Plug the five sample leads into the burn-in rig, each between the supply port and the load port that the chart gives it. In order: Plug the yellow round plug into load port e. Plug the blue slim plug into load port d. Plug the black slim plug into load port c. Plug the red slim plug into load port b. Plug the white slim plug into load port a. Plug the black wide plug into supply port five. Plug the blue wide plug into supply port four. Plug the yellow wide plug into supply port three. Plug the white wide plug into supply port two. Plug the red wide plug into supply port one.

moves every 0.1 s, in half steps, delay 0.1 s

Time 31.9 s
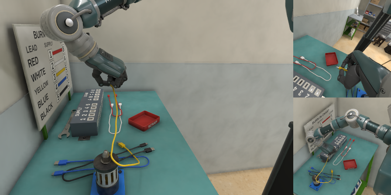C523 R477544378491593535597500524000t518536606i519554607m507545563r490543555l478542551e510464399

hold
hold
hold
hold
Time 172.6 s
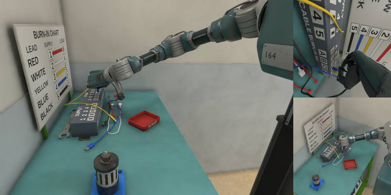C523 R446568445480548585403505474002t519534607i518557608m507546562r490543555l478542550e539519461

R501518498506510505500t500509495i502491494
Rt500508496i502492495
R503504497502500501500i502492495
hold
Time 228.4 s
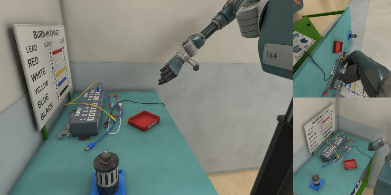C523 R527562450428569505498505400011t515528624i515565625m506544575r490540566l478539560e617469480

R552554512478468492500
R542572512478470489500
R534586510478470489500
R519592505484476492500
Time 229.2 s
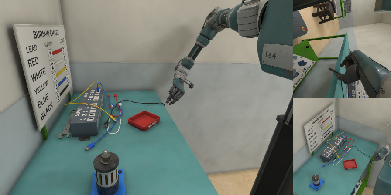C523 R538592452439573469527482405011t515528624i515565625m506544575r490540566l478539560e592486486

hold
hold
hold
R498510493496506505500t500502500i500498500
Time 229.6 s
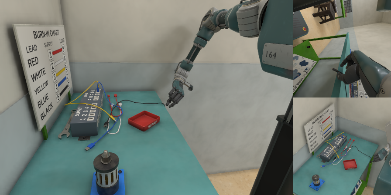C523 R538593452439573469527482405011t515528624i515565625m506544575r490540566l478539560e590486486

R496522489492510509500t501509498i501491498m500500498r500500499l501500499
R495524491491510511500t500503500i500498500m500500499r501500500l501500500
R494518492494508508500t501509498i501491498m500500498r500500499l501500498
R492514494496504505500t500497501i500503501m500500501r500500501l500500501
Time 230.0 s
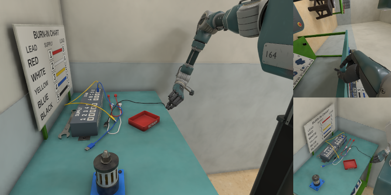C523 R537597450433568469522479405004t515533624i516561625m506544573r490540566l479539559e585489486

R494510492l500500501
R494508495i499505501l500500501
R494506495
hold
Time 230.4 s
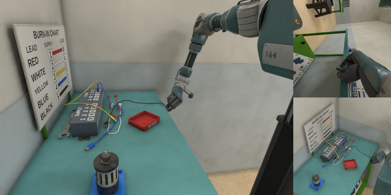C523 R535600450432567469521478405006t515531624i516562625m506544574r490540566l479539560e580492486

hold
hold
R500498497t500505500i501496500
hold
Rt500505500i501496500
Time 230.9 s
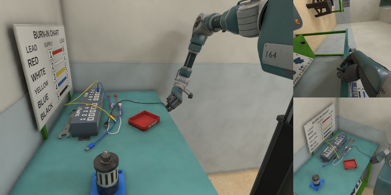C523 R535600449432567469521478405002t515534624i516560625m506544574r490540566l479539560e579492485

Rt500505500i500496500
Ri500496500
Rt500504500i500496500
Rt500505498i501495498r500500499
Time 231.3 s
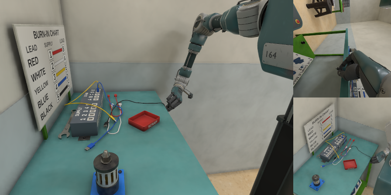C523 R535600449432567469521478405000t515537625i516557626m506544574r490540566l479539560e579492485

Rt501513495i502487495m500500497r500500497l500500498
Rt502521491i504480491l501500497
Rt502521491i504480491m500500497r500500497
Rt502521491i504479490m500500497r500500497l501501497
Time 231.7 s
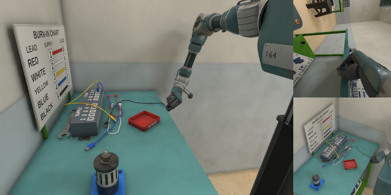C523 R535600449432567469521478405000t515540624i516556625m506544571r490540563l479539557e579492485

Rm500500497r500500497
Rm500500497r500500497l500500498
Rt503521491m500500497r500500497l500500498
hold
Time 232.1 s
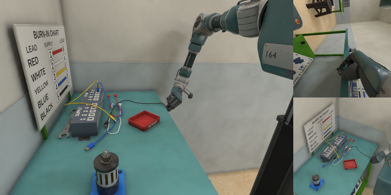C523 R535600449432567469521478405000t515540624i517555625m507544568r490540560l479539555e579492485

Rm500500497r500501497l500501498
hold
R504496498t504523490i504477489m500500497l500501498
R511494499m500501498r499501499
R514486502m500501498l500501499
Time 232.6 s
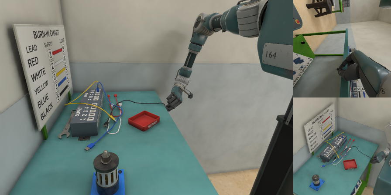C523 R535600449432567469521478405000t515540624i516555625m507544564r490541557l479541552e579492485

R514476502r500501499
R513464500r500502499
R510456498
R506450499
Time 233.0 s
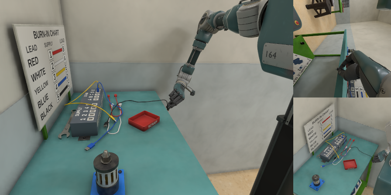C523 R538593450432567469521478405000t515540624i516555625m507545563r490543556l478542551e589487486

R498444499e518458497
R496440499e511452496
R495434496500498497500e531456494
R485426493501498496500e543458492
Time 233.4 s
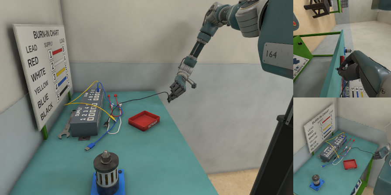C523 R537582450433567469521478405000t515540624i516555625m507545563r490543556l478542551e593480486

R470418486504498493500
R450426476503498490500
R429438469505498488500
R416456466505498488500
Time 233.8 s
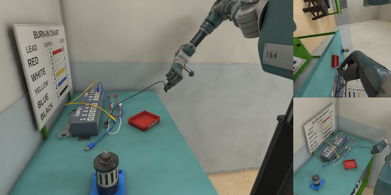C523 R530567447437572470521479405000t515540624i516555625m507545563r490543556l478542551e600471484

R409470466503500490500
R405482467505500491500
R405490470505500491500
R404496475504500493500
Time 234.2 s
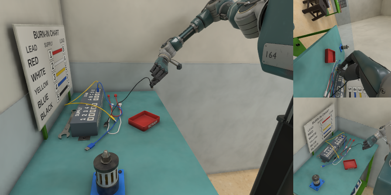C523 R510562440443578473521481404000t515540624i516555625m507545563r490543556l478542551e592473485

R403498479504500493500t505524490
R402498483505500494500
R404498487505502494500
R404496493504502495500
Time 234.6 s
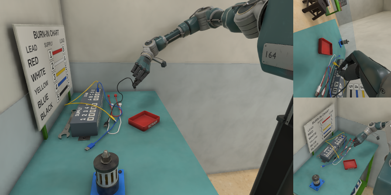C523 R489562436448581475520483404000t515540624i516555625m507545563r490543556l478542551e578485485

R403496497504502495500
R403496500504502495500
R404498503504502495500e414552462
R405500507505502497500
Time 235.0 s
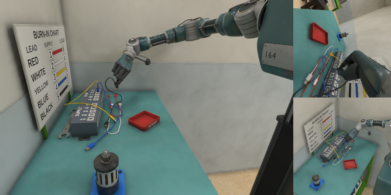C523 R468562436451584477519485403000t515540624i516555625m507545563r490543556l478542551e564500481

R406504510
R413510511504502498500
R423516511504502498500
R444520508
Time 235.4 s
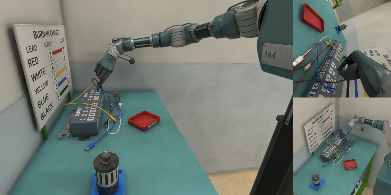C523 R446564439453586480518487402000t515540624i516555625m507545563r490543556l478542551e541509467

R471526504
R490522502
R500512500
R503500497503502500500
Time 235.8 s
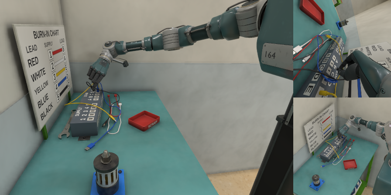C523 R442568440453586481517488402000t515540624i516555625m507545563r490543556l478542551e536511461

R503498497
hold
hold
hold
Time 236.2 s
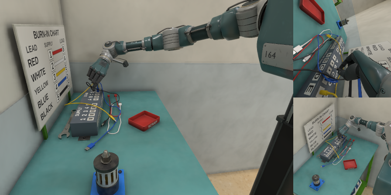C523 R442568440453586482517489402000t515540624i516555625m507545563r490543556l478542551e536511461

hold
hold
hold
hold
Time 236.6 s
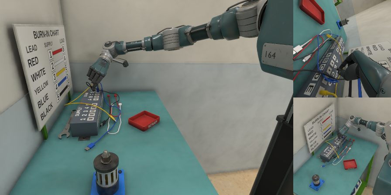C523 R442568440453586482517489402000t515540624i516555625m507545563r490543556l478542551e536511461

hold
hold
R504498498504506501500
R507498498509512502500
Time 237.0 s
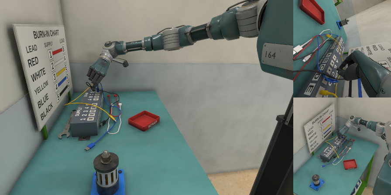C523 R442568440453586482516489402000t515540624i516555625m507545563r490543556l478542551e536511461

R508498499513518503500
R508498496515520504500
R507500495516522506500
R507502495515522504500
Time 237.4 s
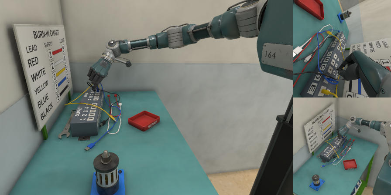C523 R443569441449586497504499400000t515540624i516555625m507545563r490543556l478542551e542509467

R507500495515522504500
R505500497515522504500
R507500498515522504500
R505500497515520504500
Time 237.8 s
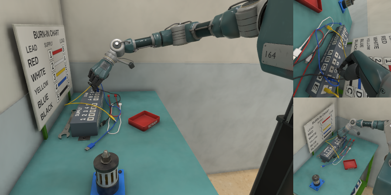C523 R443569441447584515487509401000t515540624i516555625m507545563r490543556l478542551e546505471

R505500497512516505500
R505498497507512504500
R504498498504506501500
hold
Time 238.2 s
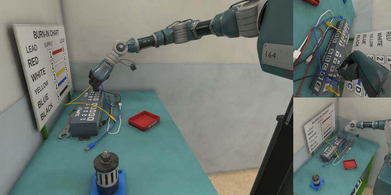C523 R444569441447581526476516404000t515540624i516555625m507545563r490543556l478542551e548503473

hold
hold
R507504495
R511508493500502503500
R509508495
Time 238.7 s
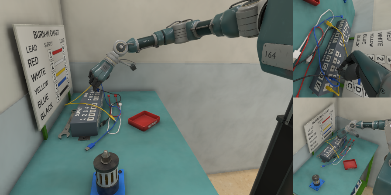C523 R444570441447581526476516404000t515540624i516555625m507545563r490543556l478542551e548503473

R505506497t506523489
R504504498
R504502498
hold
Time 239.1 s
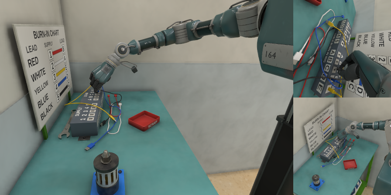C523 R445572441447580527475516404000t516540624i516555625m507545563r490543556l478542551e549503473

R503498497
hold
hold
R504500498t503523490
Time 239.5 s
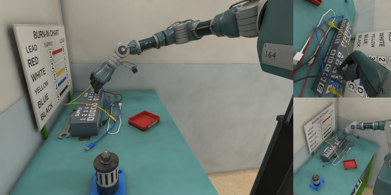C523 R445572441447580527475516404000t517540624i516555625m507545563r490543556l478542551e549503473

hold
R504500498
hold
hold
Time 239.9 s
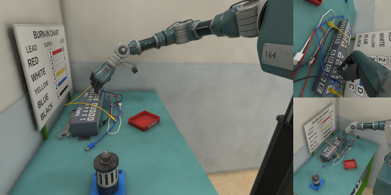C523 R445572441447580527475516404000t516540624i516555625m507545563r490543556l478542551e549503473

R503498497
R504494498
R504494498498494506500
R506492499495488512500
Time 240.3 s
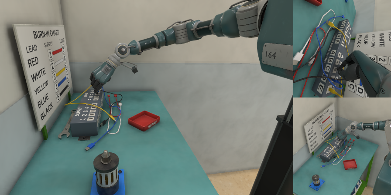C523 R445572441446580526476515404000t516540624i516555625m507545563r490543556l478542551e550503474

R509494502494482516500
R509494505492478519500
R508498506489474522500
R506498505491472524500
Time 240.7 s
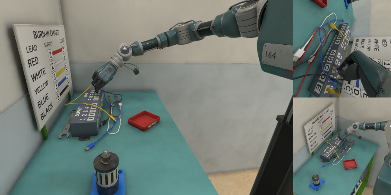C523 R446571441435574514488508401000t516540624i516555625m507545563r490543556l478542551e554506476

R505500507491472526500
R505500507489472525500
R505502507491474524500
R505500507491476524500
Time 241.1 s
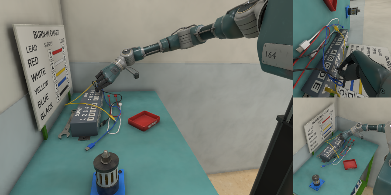C523 R446571442423564497505501400000t516540624i516555625m507545563r490543556l478542551e556510476

R503502505493480520500
R503504505494484516500
R503502503497488510500
R503500500498494506500
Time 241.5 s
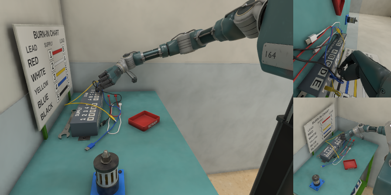C523 R446571443416551480521497402000t516540624i516555625m507545563r490543556l478542551e556517473

hold
hold
hold
R501500498503498497500
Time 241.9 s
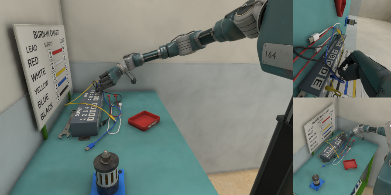C523 R446571443416550479523496403000t516540624i516555625m507545563r490543556l478542551e556517473

R501502498507496495500
R501504498507494495500t503523490i505476488
R503502497504496495500
R501502498
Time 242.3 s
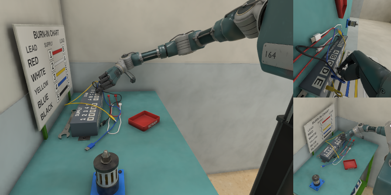C523 R446572443418553478526499403000t516540624i516555625m507545563r490543556l478542551e554517472

R504502498
R504502498
R504504498
hold
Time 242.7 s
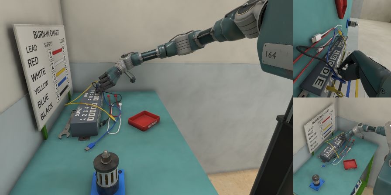C523 R446573443419554478526499403000t516540624i516555625m507545563r490543556l478542551e553517472

R501504498
R501504498
hold
hold
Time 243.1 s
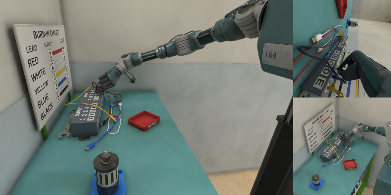C523 R446573443419554478526499403000t515540624i516555625m507545563r490543556l478542551e553517471

R503506500t505530485i507469483
R503508500t505532483i507468481
R503508500i507467480
R503510500
